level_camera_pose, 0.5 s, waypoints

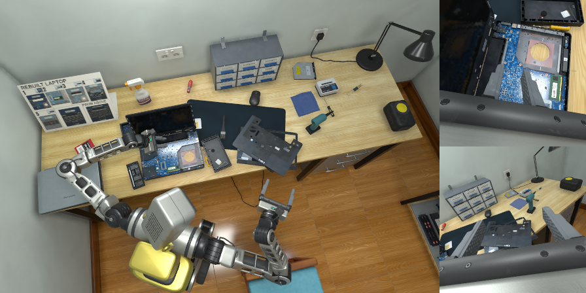R 247 1115 250, 39 22 90, 92 -4 -39, 95. L -286 1390 552, 62 74 25, 24 13 -96, 30. Base. Camera 1511, 1 93 36, 100 -1 0
R562779313539522590592496461095 L428848388562574525524513404030 B500500500

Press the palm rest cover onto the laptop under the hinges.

R569792327539531587581534452073 L430848381569570516523500403030
